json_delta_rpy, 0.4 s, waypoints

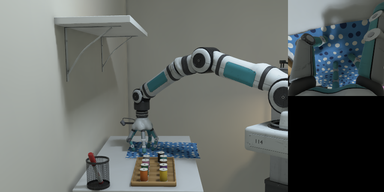R 101 -705 965, -1 1 -100, -94 34 1, 80, tips 0 -48 147, 112 -36 130, 28 38 147, -29 38 147, -113 -36 129. Camera 1167 538 1410, -65 -75 -12, -75 66 -2

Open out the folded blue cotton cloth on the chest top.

{"arm": {"position": {"x": 1.4, "y": -0.6, "z": 4.1}, "rotation": {"roll": -0.3, "pitch": -0.4, "yaw": 0.0}, "grip": 0.54, "thumb": {"thumb_x": 0.0, "thumb_y": -5.1, "thumb_z": 0.0}, "index": {"index_x": 1.0, "index_y": -0.5, "index_z": -1.2}, "middle": {"middle_x": 3.5, "middle_y": 3.0, "middle_z": -0.2}, "ring": {"ring_x": 0.9, "ring_y": 2.0, "ring_z": -0.3}, "little": {"little_x": -0.1, "little_y": 0.0, "little_z": 0.3}}}
